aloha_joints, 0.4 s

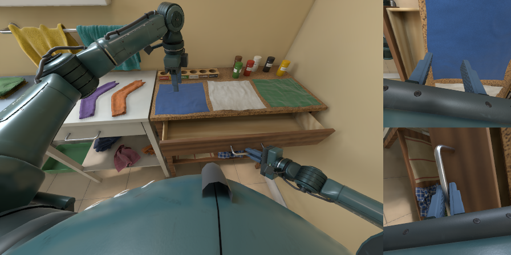R joints 6 68 -46 120 -153 14 -49, 414 -196 691, 64 57 -51, 55 12 83, 10. L joints 88 22 -72 68 82 -105 -45, 564 133 899, 0 -1 -100, 100 0 0, 51. Torso joints 259. Base. Camera 107 11 1182, 64 9 -76, 14 -99 0
[1.539, 0.381, -1.257, 1.194, 1.433, -1.832, -0.785, 0.46, 0.108, 1.182, -0.797, 2.095, -2.672, 0.236, -0.859, 0.09, 0.259, 0.000, 0.000, 0.000]

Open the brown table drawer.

[1.540, 0.382, -1.257, 1.198, 1.433, -1.832, -0.782, 0.46, -0.214, 1.219, -0.540, 2.179, -2.655, 0.218, -0.936, 0.00, 0.258, 0.000, 0.000, 0.000]
